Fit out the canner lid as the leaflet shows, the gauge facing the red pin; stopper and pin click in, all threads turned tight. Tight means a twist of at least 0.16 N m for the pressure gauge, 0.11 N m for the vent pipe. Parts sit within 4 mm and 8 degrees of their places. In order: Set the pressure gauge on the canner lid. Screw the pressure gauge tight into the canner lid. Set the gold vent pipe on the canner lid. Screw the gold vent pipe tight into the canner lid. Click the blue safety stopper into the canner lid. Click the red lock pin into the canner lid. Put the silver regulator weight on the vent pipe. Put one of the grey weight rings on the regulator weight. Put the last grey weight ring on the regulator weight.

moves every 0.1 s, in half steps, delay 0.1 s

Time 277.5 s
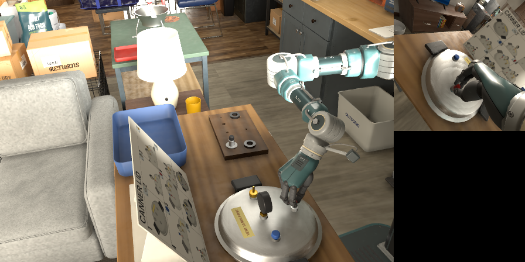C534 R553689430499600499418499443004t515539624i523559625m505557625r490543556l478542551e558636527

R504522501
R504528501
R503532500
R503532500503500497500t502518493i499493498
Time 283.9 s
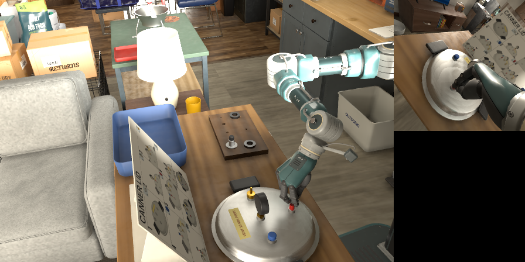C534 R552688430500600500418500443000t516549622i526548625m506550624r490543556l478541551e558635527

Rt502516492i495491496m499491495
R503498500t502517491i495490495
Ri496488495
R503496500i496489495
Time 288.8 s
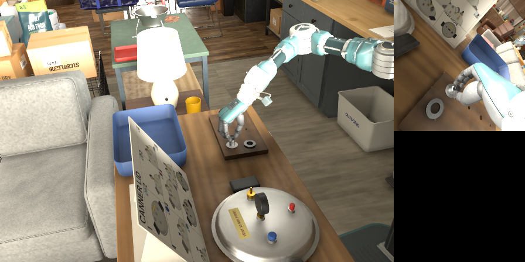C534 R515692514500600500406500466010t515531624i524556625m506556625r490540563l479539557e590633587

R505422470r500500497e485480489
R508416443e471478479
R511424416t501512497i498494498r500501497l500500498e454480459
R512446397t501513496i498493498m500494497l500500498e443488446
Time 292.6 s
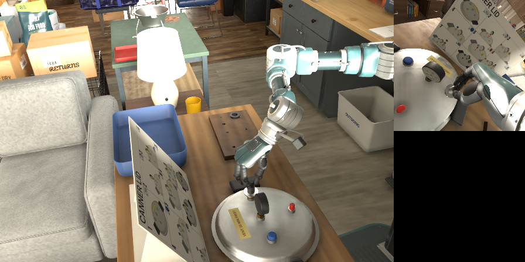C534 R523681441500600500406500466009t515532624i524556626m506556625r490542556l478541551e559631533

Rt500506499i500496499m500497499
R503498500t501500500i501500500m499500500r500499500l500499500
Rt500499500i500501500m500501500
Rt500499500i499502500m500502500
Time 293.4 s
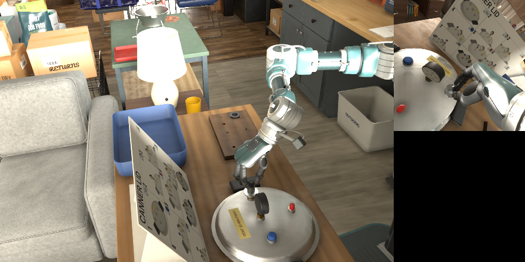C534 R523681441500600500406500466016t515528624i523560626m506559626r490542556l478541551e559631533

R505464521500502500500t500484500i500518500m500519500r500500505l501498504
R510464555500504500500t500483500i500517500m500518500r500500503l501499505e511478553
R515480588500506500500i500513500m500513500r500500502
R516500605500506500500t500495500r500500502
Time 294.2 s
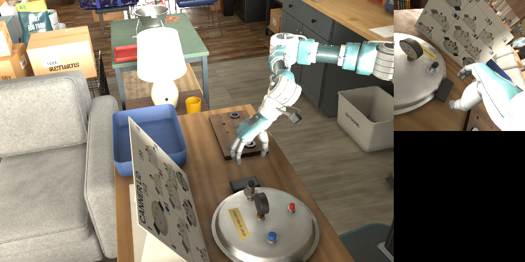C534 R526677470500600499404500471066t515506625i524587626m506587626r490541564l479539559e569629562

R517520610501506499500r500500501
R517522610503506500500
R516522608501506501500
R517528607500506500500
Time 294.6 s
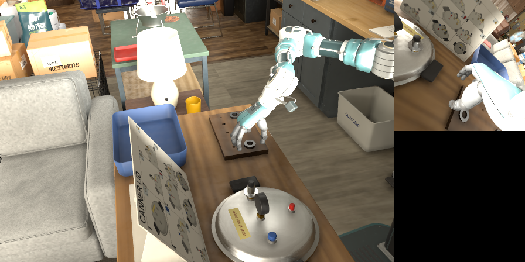C534 R529681490500600500403500475066t515506625i524587626m506587626r490541565l479539559e578630576

R515534597
R511538580501504499500
R509536553
R506532529
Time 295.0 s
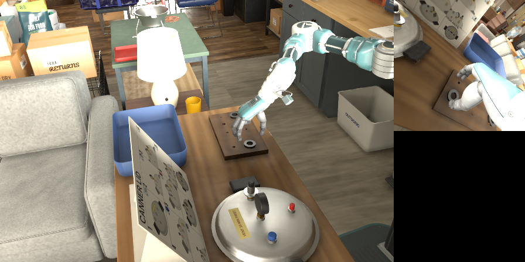C534 R531689511500600500402500479066t515506625i524587626m506587626r490541565l479539559e594632591

R505520512
hold
hold
R501500499t500499500i500502500m500499500
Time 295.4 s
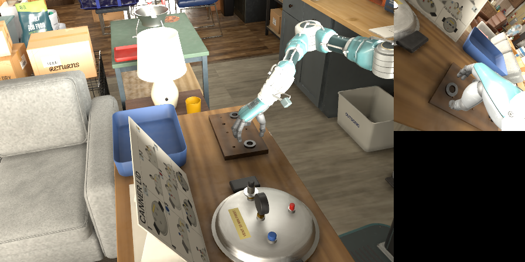C534 R532692514500600500402500479066t515506625i524587626m506587626r490541565l479539559e596632592

R501506499t500504500i500497500m500495500
R499516499i500498500
R500526497m500495500
R500532497t500503500i500498500m500495500
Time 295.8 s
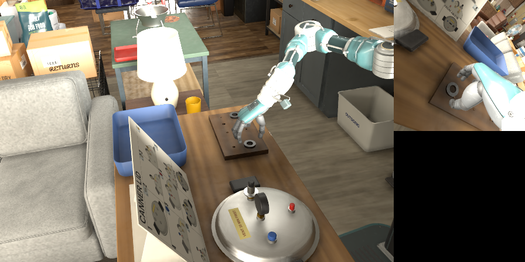C534 R531694514500600500402500479060t515509625i524586626m506583626r490541565l479539559e596632591

R501526499t500504500i500497500m500494500
R503518500m500494500
Rt500504500i500497500m500494500
Rt500504500i500497500m500494500
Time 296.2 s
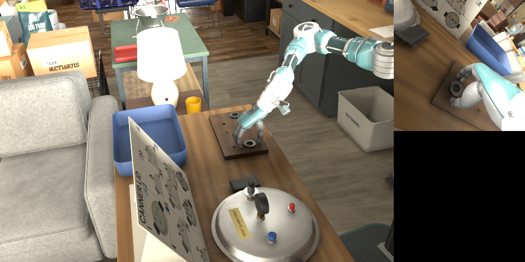C534 R531699514500600500402500479051t515513625i524583626m506576626r490541565l479539559e595634591

Rt500504500i500496500m500494500
R503502500t500504500i500496500m500494500
Rt500504500i500495500m500494500
Rt500505500i500494500m500494500
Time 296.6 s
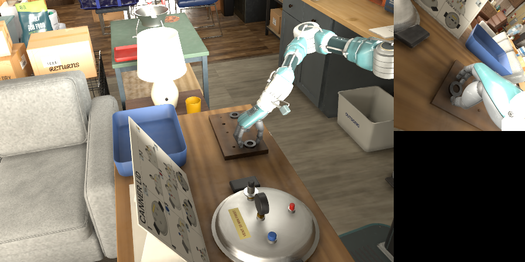C534 R531699513500600500402500479042t515517625i524579626m506569626r490541565l479539559e595634591

Rt500505500i500494500m500499500
Rt500500499i500493499
Ri500493499
Ri500494500
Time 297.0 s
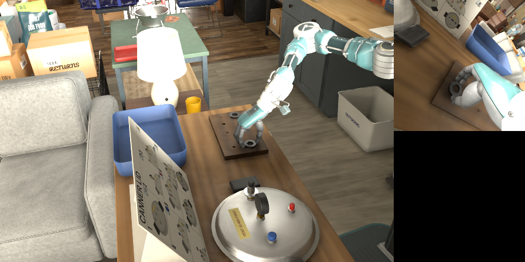C534 R531699513500600500402500479038t515518624i524572625m506569626r490541566l479539559e595634591

Ri500495500
Rt500506500i500500499m500497499
Rt501511499i500498499m500495498r500500498l500501498
R504494498t501515498i499496499m500493498r500500497l501500497
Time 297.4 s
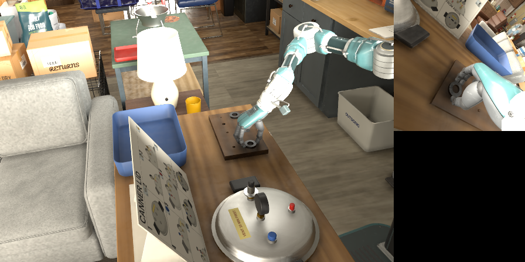C534 R531699513500600500402500479036t515518624i524569625m506568625r490541565l479539559e595634591

R504478498i499495499l501501497
R501452493t500511498i499494499r500500497l501501497
R499424486t500508499i499495499m500494498r500500497
R498410469t500509499l500500498e482480490
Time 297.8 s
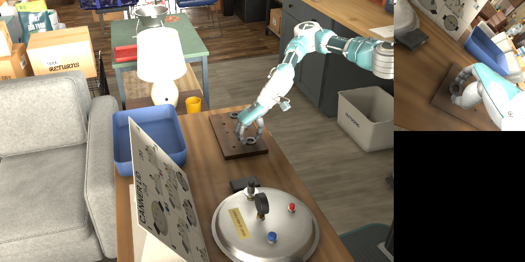C534 R531693513500600500402500479034t515519624i524569625m507568625r490541562l479540556e595633591

R497408449t501511498r500500497l500500498e463478475
R495420428t501513498i500494499m499493498l500500498e444482460
R492438410t501514498r500501497l500501498e435484444
R490456400l500501498
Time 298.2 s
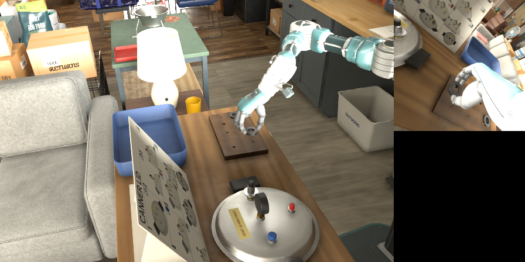C534 R530677502500600500402500479033t515520624i524569625m506567625r490541558l479540553e588629586

R489470393t501514497i499492498m500494498
R490484391r499501499l500501499
R488490390
R490496391e444492407
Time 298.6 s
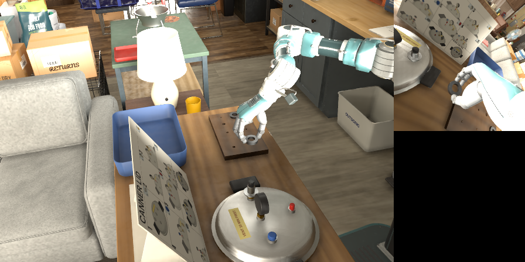C534 R527671478501600500402501479032t515520624i524569625m506566625r490542556l478542551e570627565

R488498390
R490500391
R490500391
R490504400
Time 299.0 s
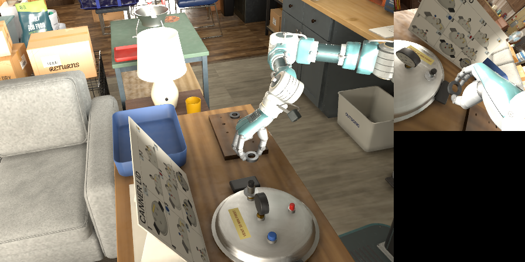C534 R525672457501600500402501479032t515520624i524569625m506566625r490542556l478542551e561626545

R493508413e480504420
R495514437e488500441
R498516460e494506465
R500514482e498508485
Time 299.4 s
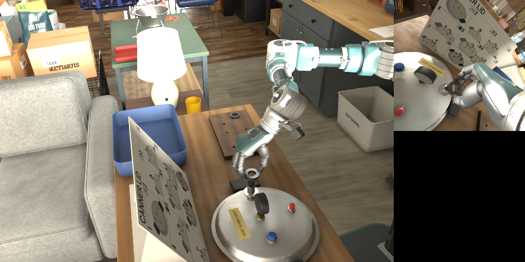C534 R523674443500600501402501479032t515520624i524569625m506566625r490542556l478542551e559627532

R502504491
R503500497
hold
hold
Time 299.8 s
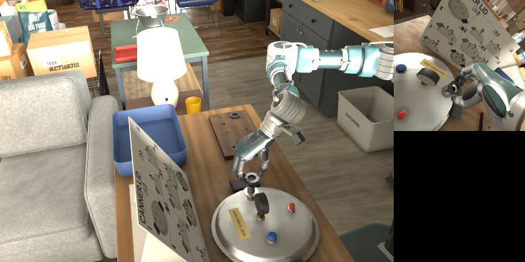C534 R523675442500600500402500479032t515520624i524569625m506566625r490542556l478542551e558627531

hold
R503504500
R503508500
R501512501
R500510500
R501510499
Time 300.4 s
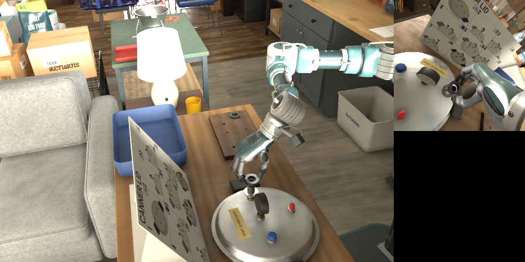C534 R523677443500600500402500479032t515520624i524569625m506566625r490542556l478542551e558628531

R503510497
R504512498
R503512500
R503512500t502513498i498491498m500495499r500501499
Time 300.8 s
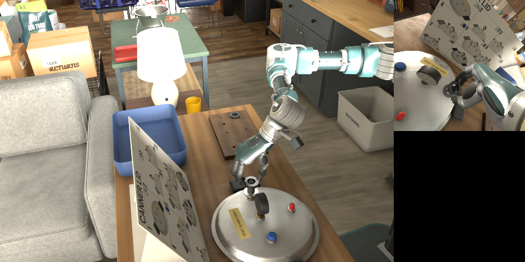C534 R523679442500600500402500479032t515520624i524569625m506566625r490542556l478542551e558630531

R503510500
R503510500
R501510499
R501512499
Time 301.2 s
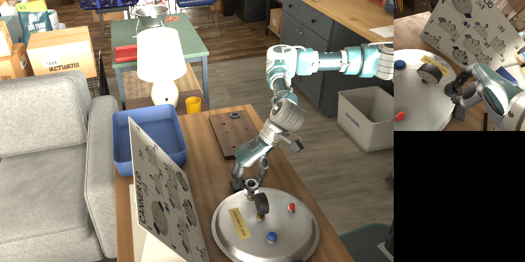C534 R523681442500600500402500479032t515520624i524569625m506566625r490543556l478542551e558630531

R501510499
R504510498
R504510498
R504512498
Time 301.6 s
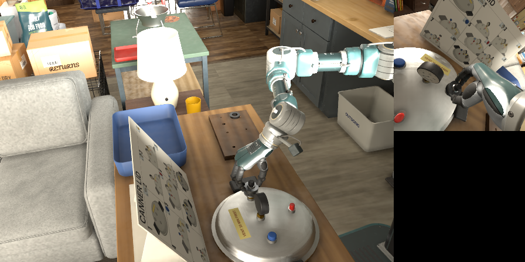C534 R523684442500600500402500479032t515520624i524569625m506565625r490543556l478542551e559632531

R501512499
R501510499
R501506499
hold
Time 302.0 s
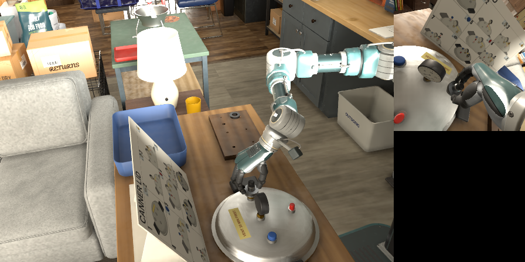C534 R523686442500600500402500479032t515520624i524569625m506565625r490543556l478542551e559633531

R503500500
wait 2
Rt501508499i499495499m500497499
R503498500t500501500i500499500m500499500
Rt500499500i500501500m500501500
Rt500499500i500502500m500502500
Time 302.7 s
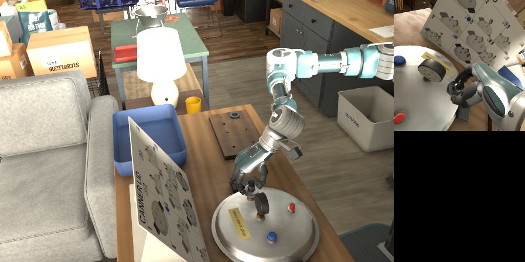C534 R523687442500600500402500479034t515518625i524570626m506566626r490543556l478542551e559633531

Rt500498500i500502500m500503500
R501496499t500498500i500503500m500503500
R503484500t500493500i500508500m500511500r500499502l500499501
R502468507t500489500i500513500m500516500r500498506l501498505
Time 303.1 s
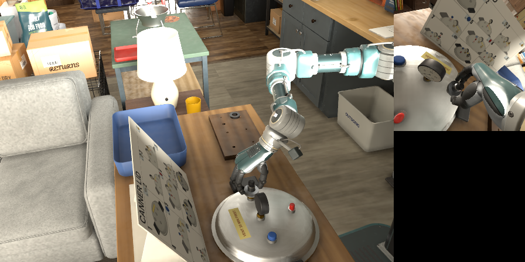C534 R523686443500600500402500479039t515517625i524572626m506569626r490543556l478542551e559633531

R503458535t500489500i500513500m500516500r500499505l500499504e505476534
R502462569t500494500i500509500r500499503l501498504e512476567
R502478599r500500502l501498503
R503494610r500500502l501499503
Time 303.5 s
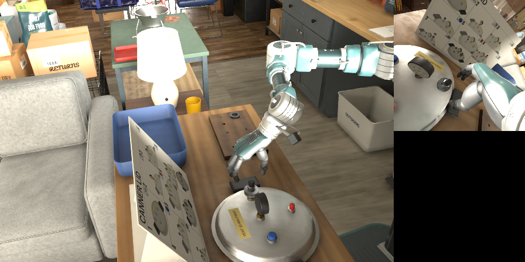C534 R523679454500600500402500479066t515506625i524587626m506587626r490541562l479539557e561629543

R503506613r500500502l500500503
R502506612t500501500r500500502
R502506612r500500502e552498601
R503504613r500500502e559494596
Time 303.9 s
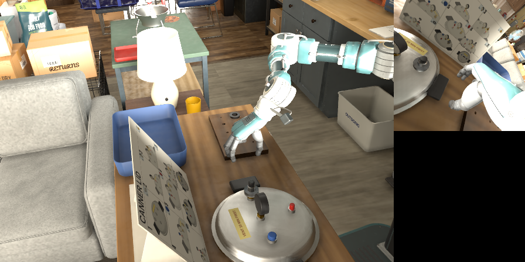C534 R522680477500600500402500479066t515506625i524587626m506587626r490541564l478539559e569630563

R503504613
R502506615r500499501
R502508615
R502506615
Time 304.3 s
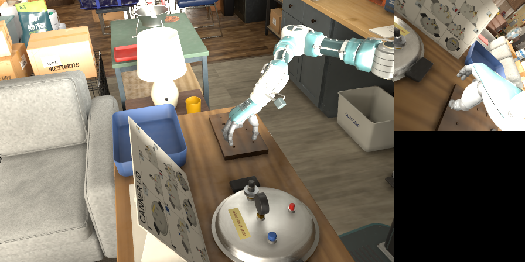C534 R522681500500600500402500479066t515506625i524587626m506587626r490540566l478539559e583630581

R503504613
R503504613
R503504613
R503506613
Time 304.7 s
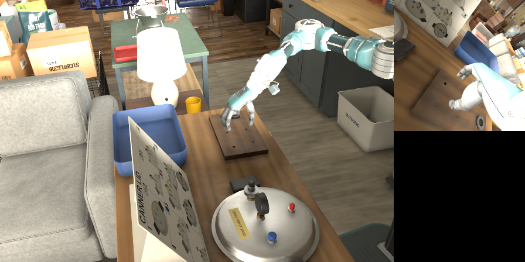C534 R522683523500600500402500479066t515506625i524587626m506587626r490540566l478539559e599630593

R500506613
R500506613
R502510612
R503516607
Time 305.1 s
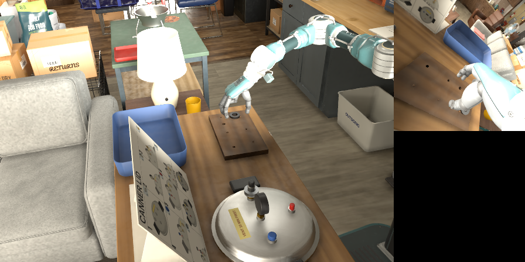C534 R522684543500600500402500479066t515506625i524587626m506587626r490540566l478539559e609629599

R504526595
R503532575
R503532548
R503526527
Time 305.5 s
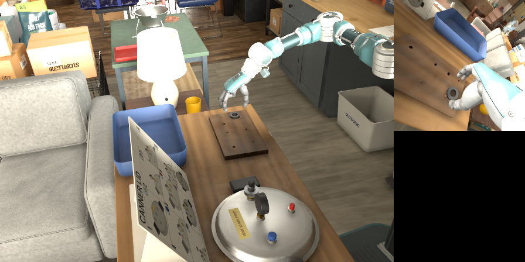C534 R521689561500600500402500479066t515506625i524587626m506587626r490540566l478539559e619628602

R503514508
R501504501
hold
hold
R503506497t500504500i500496500m500495500
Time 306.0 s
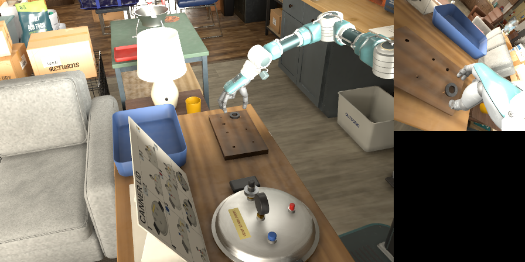C534 R521692564500600500402500479066t515506625i524587626m506587626r490540566l478539559e619628603

R503516497
R501526496t500504500i500496500m500495500
R501530496t500504500i500496500m500495500
R503526497t500504500i500495500m500495500
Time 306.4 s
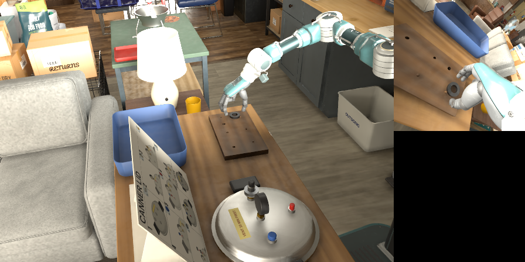C534 R521697563500600500402500479056t515511625i524582626m506581626r490540566l478539559e618628602

R503518500t500504500i500495500m500494500
Rt500504500i500495500m500494500
Rt500504500i500495500m500494500
R504502498t500504500i500494500m500494500
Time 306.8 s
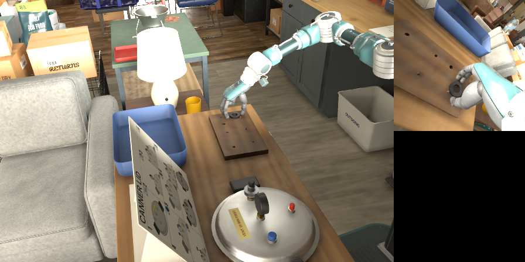C534 R521699563500600500402500479047t515515625i524577626m506575626r490540566l478539559e618628602

Rt500504500i500494500m500494500
Rt500505500i500494500m500494500
Rt500505500i500494500m500494500
Rt500502500i500493500m500499500
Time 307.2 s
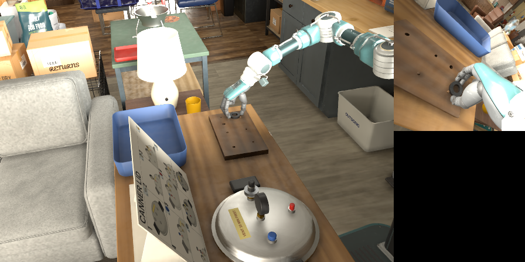C534 R521699563500600500402500479037t515517625i524570626m506568626r490540566l478539559e618628602

Rt500501500i500496500
Rt500507499i499497499m500497499
Rt500513498i499496498m500494498r500500497l501501498
Rt501517497i499494498m500493498
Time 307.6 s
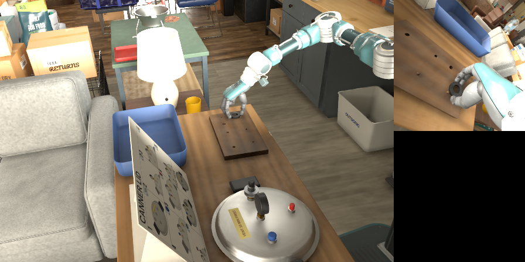C534 R521699563500600500402500479035t515517625i524568626m506568626r490540566l478539559e618628602

Rt501515497r500500497l501501497
Rt501515497i499493498m500492497r500500497
R503494497l500500498
R503478497r500500497l500500498
R502450491t501513498i499494499m500494498l500500498
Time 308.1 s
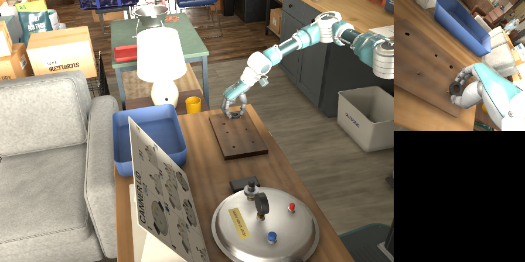C534 R521699563500600500402500479034t515519624i524568625m506567625r490540562l479540556e618628602

R503422479t501511498i499495499r500501497l500501498e509504505
R503410457t501512498r500501497l500501498
R502414435t501513498i499494499l500501498
R501428415t501515498i499493499m500493498r500501498l500501498
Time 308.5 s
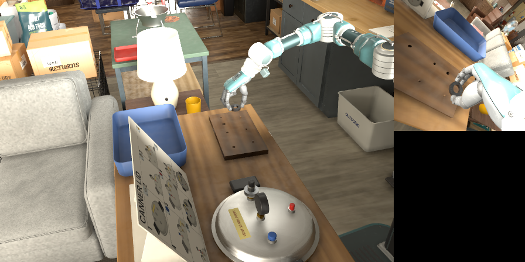C534 R522686559500600500402500479034t515519624i524568625m506567625r490541558l478541553e619629602

R502444402
R503460392t501515497r500501499
R503470389r500502499e438498474
R502480387
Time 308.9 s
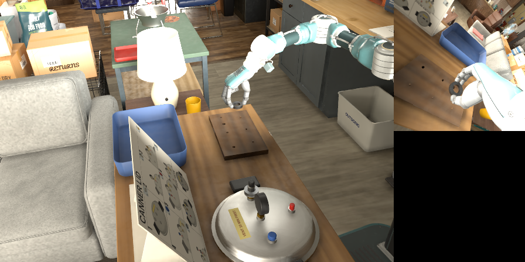C534 R522675541500600500402500479034t516519625i524568626m506568626r490542556l478542551e610629599

R502484387
R502492387
R502494387
R502496387
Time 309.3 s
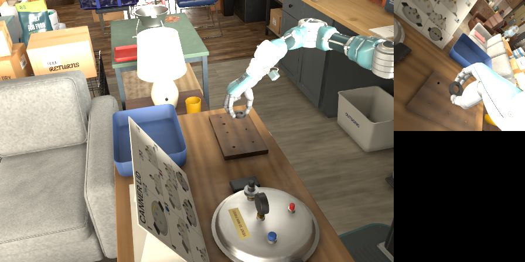C534 R522671516500600500402500479034t516519624i524568626m506568626r490543556l478542551e591630588

R502496387
R502498387
R502498387
R504500385
